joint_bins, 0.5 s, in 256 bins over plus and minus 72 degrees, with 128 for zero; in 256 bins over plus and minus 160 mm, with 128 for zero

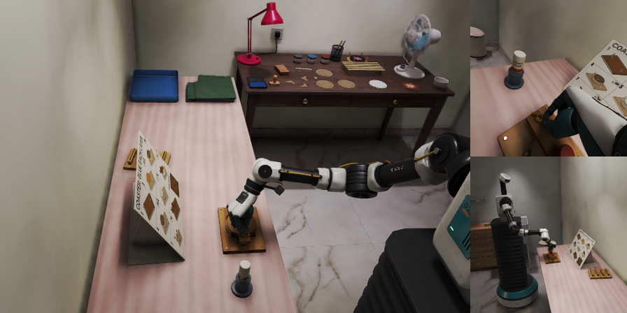R joints 14 36 74 70 -70 -44, 461 -392 81, -8 19 -98, 84 54 4, 0, tips 15 40 123, 17 52 125, 6 45 63, -10 43 56, -22 42 51. Torso joints 456. Base. Camera 633 494 1079, -11 -79 -61, -99 8 8

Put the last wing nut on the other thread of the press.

128 128 127 128 129 128 0 129 128 129 128 128 128 128 128 128 128 128 128 128 128 128 128 128 128 128
